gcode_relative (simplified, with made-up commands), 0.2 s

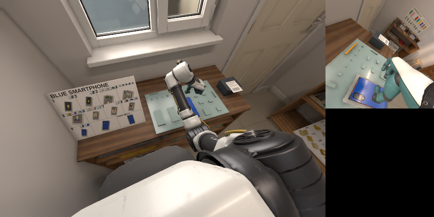R 428 -400 135, 0 0 -100, -17 -98 0, 30, tips 16 16 107, 16 79 107, 6 43 74, -10 40 66, -22 39 60. Base. Camera 65 -31 708, 49 -21 -85, -39 -92 1

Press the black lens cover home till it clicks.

M2
